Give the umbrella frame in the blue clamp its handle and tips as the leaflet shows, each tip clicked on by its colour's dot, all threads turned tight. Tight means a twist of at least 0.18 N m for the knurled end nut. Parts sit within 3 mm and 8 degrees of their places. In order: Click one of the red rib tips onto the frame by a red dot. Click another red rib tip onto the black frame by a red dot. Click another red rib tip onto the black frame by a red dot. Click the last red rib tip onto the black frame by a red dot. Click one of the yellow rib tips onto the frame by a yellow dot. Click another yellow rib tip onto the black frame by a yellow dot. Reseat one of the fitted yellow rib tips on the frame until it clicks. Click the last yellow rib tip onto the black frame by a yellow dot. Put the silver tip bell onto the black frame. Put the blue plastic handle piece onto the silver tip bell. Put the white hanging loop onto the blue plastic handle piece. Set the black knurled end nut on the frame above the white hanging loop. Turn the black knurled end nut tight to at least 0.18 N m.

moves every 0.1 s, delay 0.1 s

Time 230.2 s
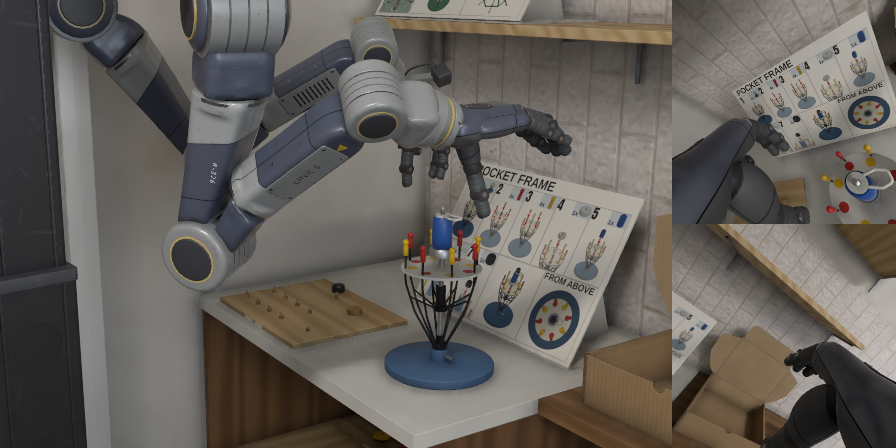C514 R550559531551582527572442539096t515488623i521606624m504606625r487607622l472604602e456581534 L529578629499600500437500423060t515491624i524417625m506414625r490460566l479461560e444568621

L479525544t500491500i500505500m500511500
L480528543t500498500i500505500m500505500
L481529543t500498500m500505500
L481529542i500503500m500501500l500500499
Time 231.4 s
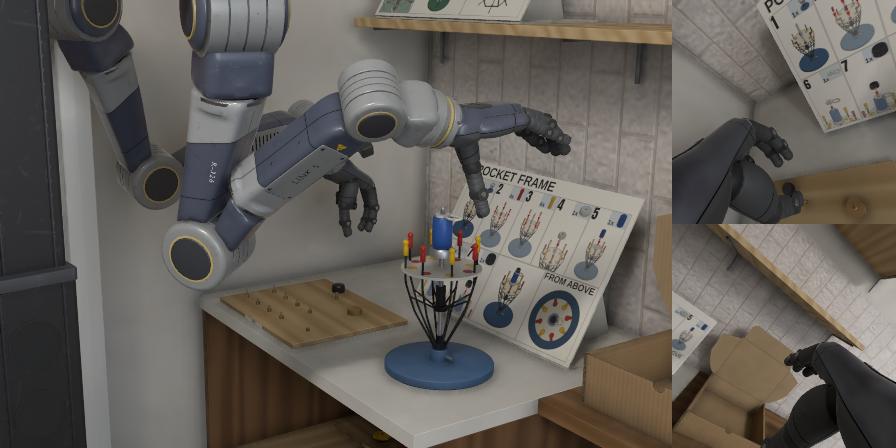C514 R549559531551582527572442539096t515488623i521606624m504606625r487607622l472604602e456581534 L504618688500600499436499423036t515479624i524427625m506427625r490460566l479461560e421577626

L483532537
L486536529501500500500
L490538520
L495533510
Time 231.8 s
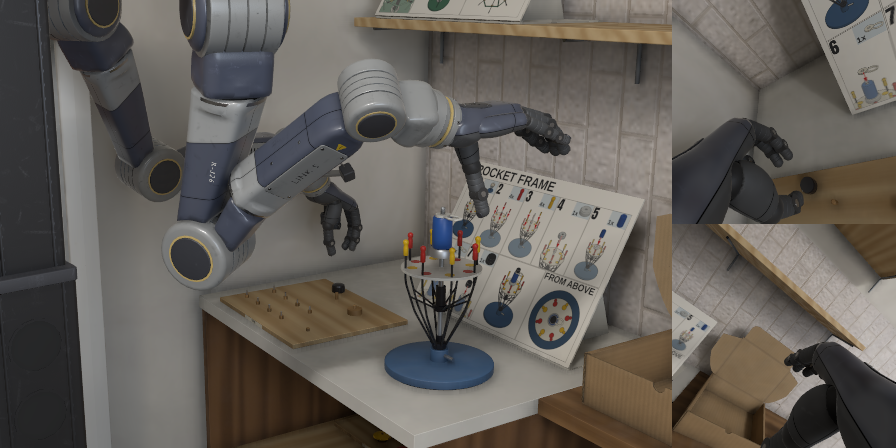C514 R549559531551582527572442539096t515488623i521606624m504606625r487607622l472604602e456581534 L498631700499600500436499423036t515479624i524427625m506427625r490460566l479461560e422574631

L498523503
L499512499
hold
hold
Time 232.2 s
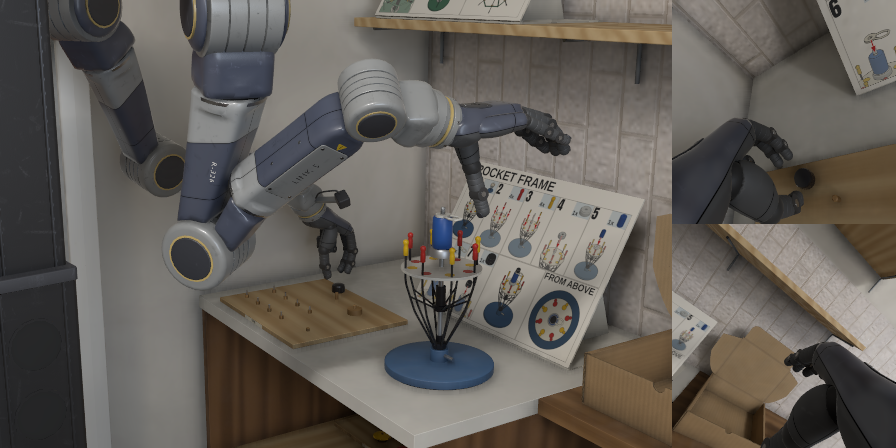C514 R549559531551582527572442539096t515488623i521606624m504606625r487607622l472604602e456581534 L497640702500600500436500423036t515479624i524427625m506427625r490460566l479461560e423574632

hold
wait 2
L500499499
L501499498
hold
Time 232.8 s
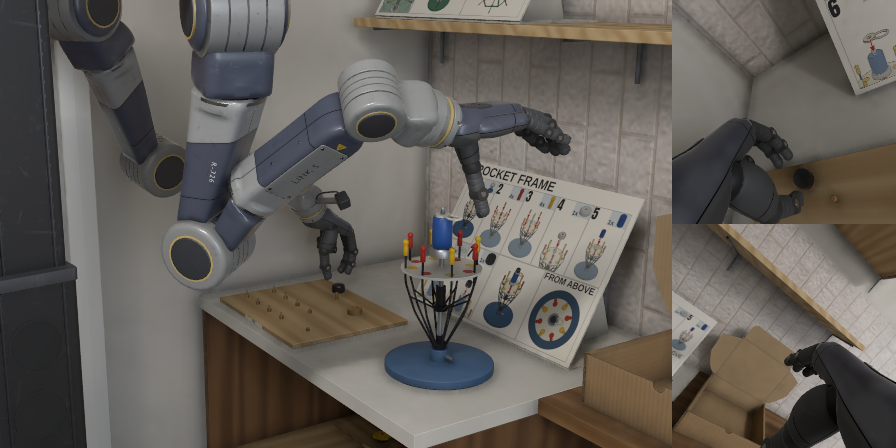C514 R549559531551582527572442539096t515488623i521606624m504606625r487607622l472604602e456581534 L498640702500600500436500423036t515479624i524427625m506427625r490460566l479461560e423574632

hold
hold
L500506499
L501513498
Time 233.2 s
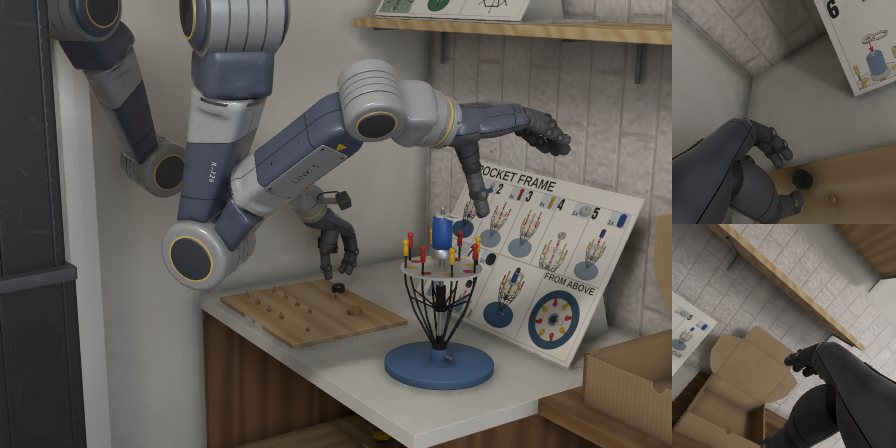C514 R549559531551582527572442539096t515488623i521606624m504606625r487607622l472604602e456581534 L498642702500600500436500423036t515479624i524427625m506427625r490460566l479461560e423573632

L501515498
L500513499t500496500i500504500m500504500
L499509499t500495500i500505500m500505500
Li500505500m500505500
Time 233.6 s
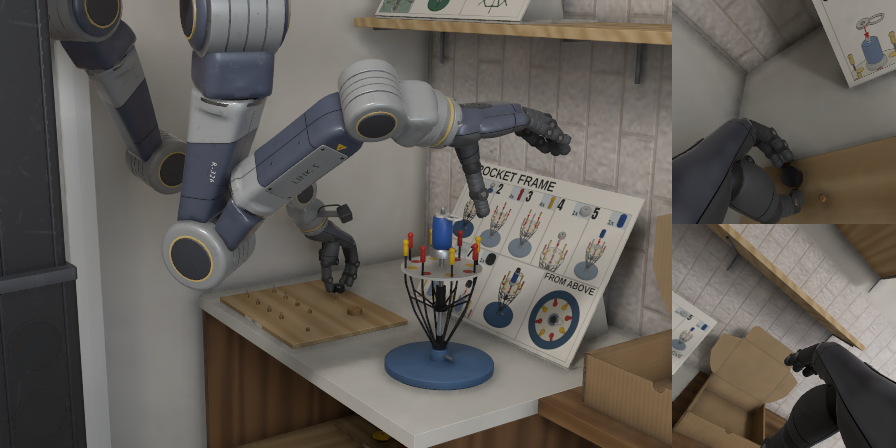C514 R550559531551582527572442539096t515488623i521606624m504606625r487607622l472604602e456581534 L498647702499600500436500423030t515476624i524430625m506430625r490460566l479461560e425572633

Lt500496500i500505500m500505500
Lt499496500i500505500m500505500
Lt499496500i500505500m500505500
Lt500495500i500505500m500505500
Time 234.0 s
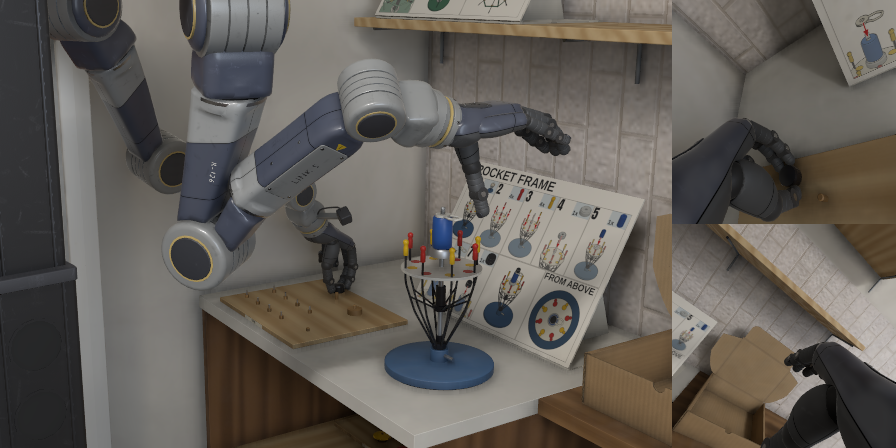C514 R549559531551582527572442539096t515488623i521606624m504606625r487607622l472604602e456581534 L498647702500600500436500423021t515472625i524436626m506436625r490460566l479461560e425572633

L500498500t500497499i500502499m500501499l500500499
L500491500t501490497i499504498m500503498r500500498l500500498
L499481499t502484495i499506498m500506497r500500497l501500497e493503501
L499469498t502483495i499508498m499508497
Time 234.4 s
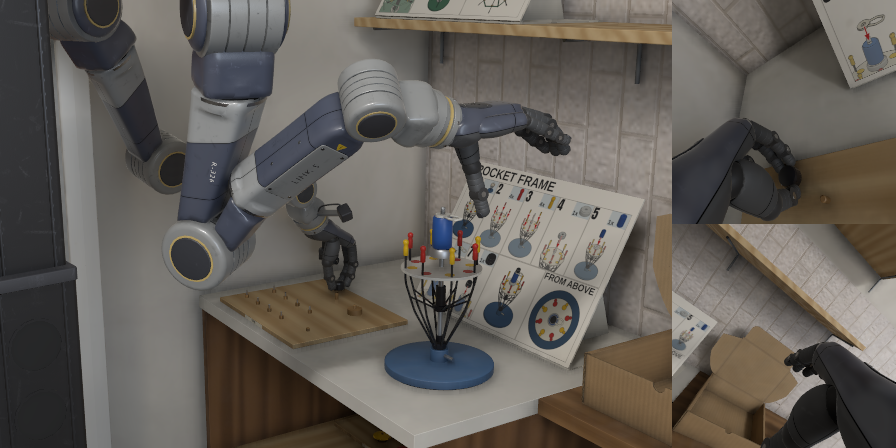C514 R550559531551582527572443539096t515488623i521606624m504606625r487607622l472604602e456581534 L498642702500600500436500423018t515469624i524436625m506437625r491460564l479461558e423573632

L501460495500499500500i499509498r500500497l501499497
L506456485m500508497r500500497
L511457473500498500500m500508497l500500498
L515462463500497500500r500500497l500500498
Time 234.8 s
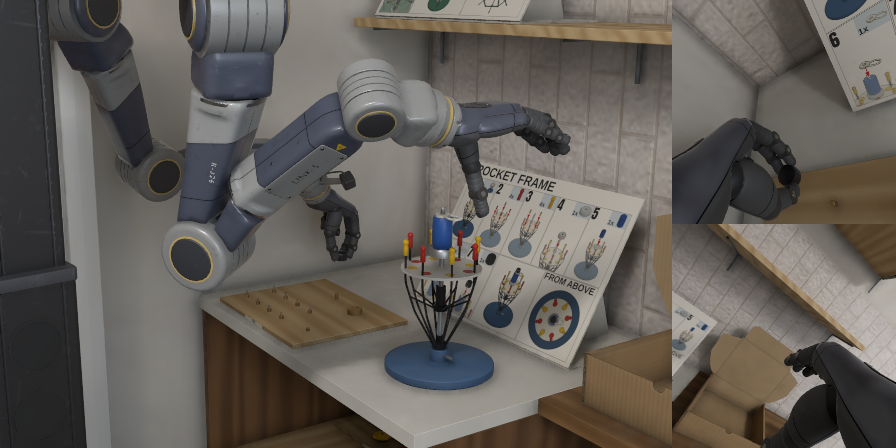C514 R549559531551582527572442539096t515488623i521606624m504606625r487607622l472604602e456582534 L501626696500600501437500422017t515469624i524437625m506437625r491460561l479460555e421576629

L517467458500497500500
L518469457499498500500r499500497l500499498
L518469457499498500500
L518469457500497500500r500499498l500499498
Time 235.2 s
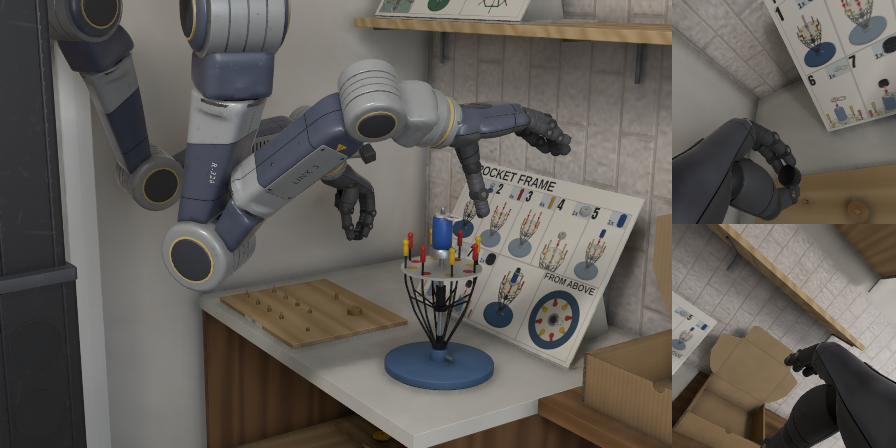C514 R550559531551582527572442539096t515488623i521606624m504606625r487607622l472604602e456582534 L508612678500600500440501420017t515469624i524437625m506437625r490460558l479459553e423577624

L518469457500497501500
L518469457499498501500
L518469457499498500500r499499499l500499499
L518469457500498500500
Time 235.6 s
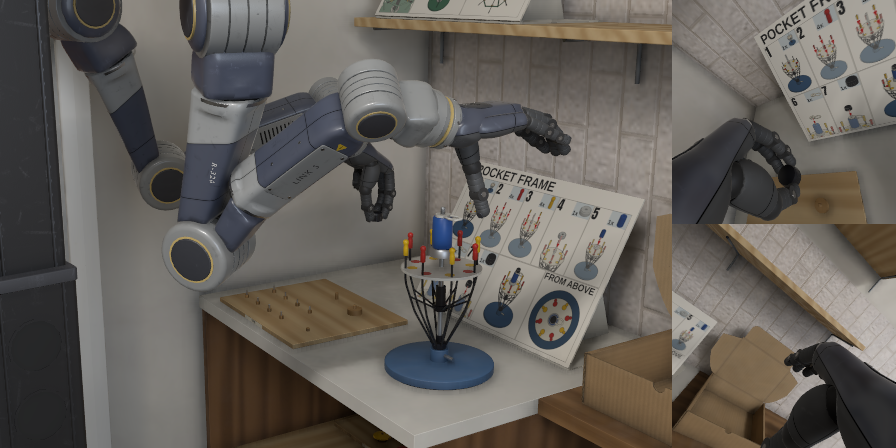C514 R550559531551582527572442539096t515488623i521606624m504606625r487607622l472604602e456582534 L516599659500600500444500417017t515469624i524437625m506437625r490459557l478459552e429576622

L518468458500497500500e524488502
L517469458500497500500r500498499
L517469458500498500500
L518472456499498500500
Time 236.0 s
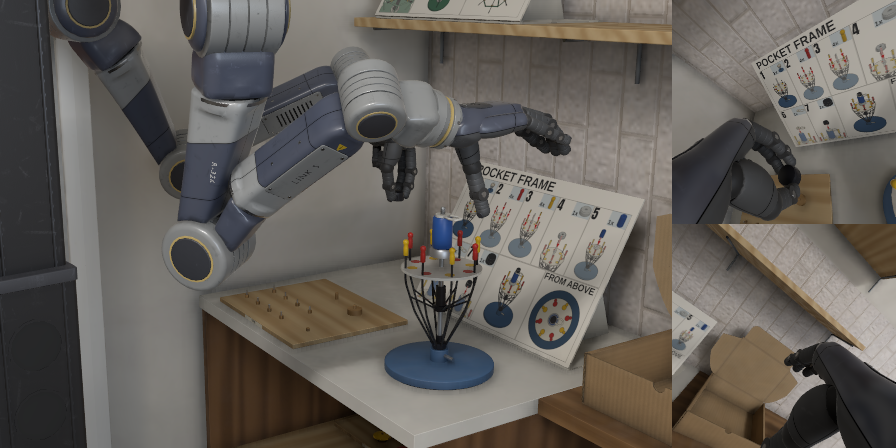C514 R550559531551582527572442539096t515488623i521606624m504606625r487607622l472604602e456581534 L524585641500600501447501415017t515469624i524437625m506437625r490457556l478458551e440571621

L519475454499497501500
L519481452500497501500
L520487451500497500500
L520495452
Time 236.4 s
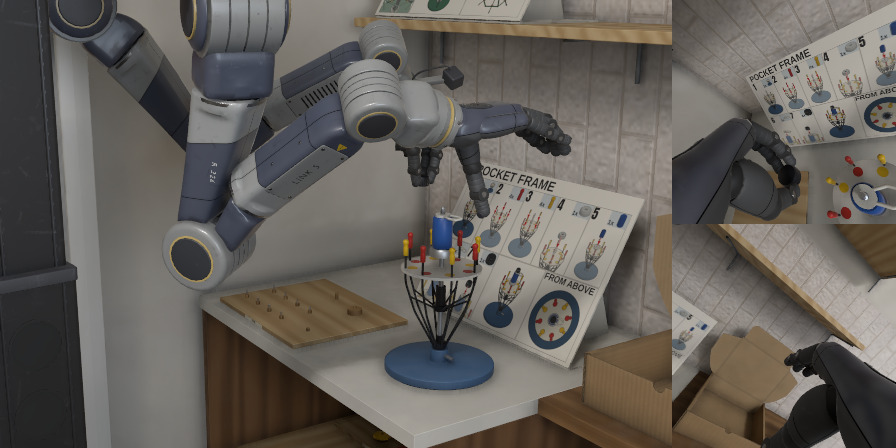C514 R550559530551582527572442539096t515488623i521606624m504606625r487607622l472604602e456581534 L533577620499600501451500413017t515469624i524437625m506437625r490457556l478458551e453563614

L518502457500498500500
L510510473i498509497
L502515490
L498511500
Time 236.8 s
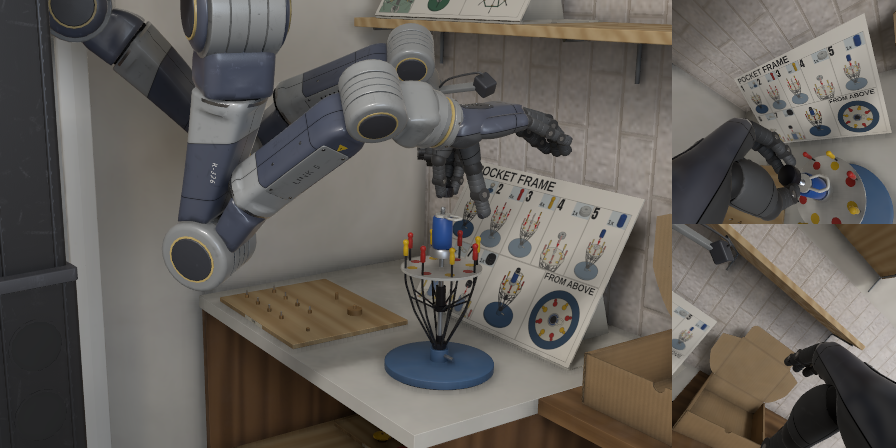C514 R550560530551582527572442539096t515488623i521606624m504606625r487607622l472604602e456581534 L538580607499600501453500412017t515469624i524438625m506438625r490457556l478458551e458560608

L498504502
hold
hold
hold
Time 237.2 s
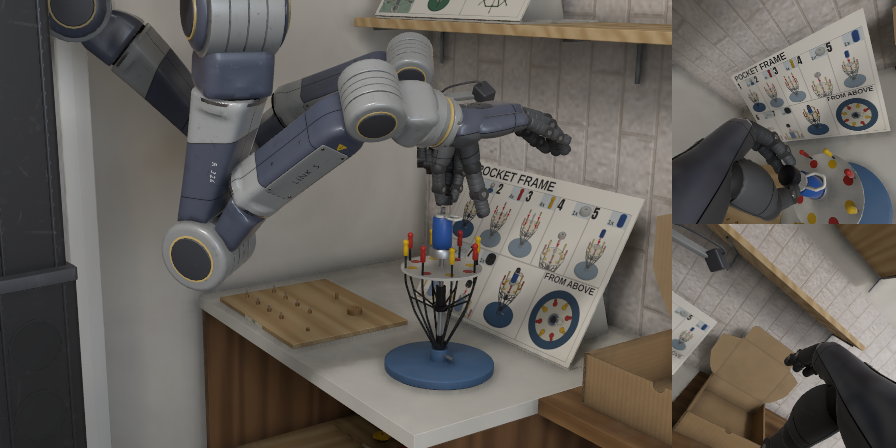C514 R550559530551582527572442539096t515488623i521606624m504606625r487607622l472604602e456581534 L538582608499600501453500412017t515470624i524438625m506438625r490457556l478458551e457561608

hold
hold
L497499501
hold
hold
